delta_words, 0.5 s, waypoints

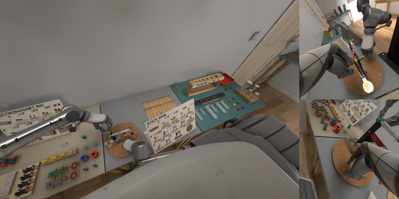R -144 796 156, 0 100 0, -87 0 49, 13, tips 15 31 134, 16 72 136, 7 47 80, -11 43 71. L -286 643 249, 8 98 -20, -94 0 -35, 11, tips 16 -37 134, 25 -64 136, 7 -64 135, -11 -65 131. Base. Head -24 52. Camera 857, 0 79 61, 100 0 0

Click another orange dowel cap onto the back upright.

R right 59 up 36 near 14 tipaway 11 cw 12 tipright 9 close 1t500500500i500500500m500500500r500500500 L right 0 open 1t500500500i500500500m500500500r500500500 B500500500
